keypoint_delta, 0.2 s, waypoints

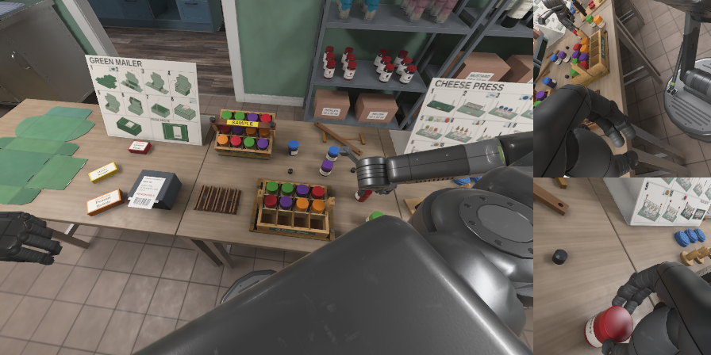R 338 583 342, 2 100 1, 85 -2 52, 35, tips 15 22 124, 24 71 125, 6 72 125, -10 41 65, -21 40 58. L -440 411 89, 0 100 0, -99 0 -13, 10, tips 15 -34 125, 24 -60 125, 6 -59 125, -10 -40 66, -21 -39 59. Base. Head -27 56. Camera 1459, 0 83 56, 100 0 0

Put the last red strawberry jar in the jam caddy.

R497472500513499509487500494t501513497i499491499m500495498r500500497l500500497 L499500500506500501497500500t500499500i500500500m501500500r500500499l500500500 B500500500 E502497
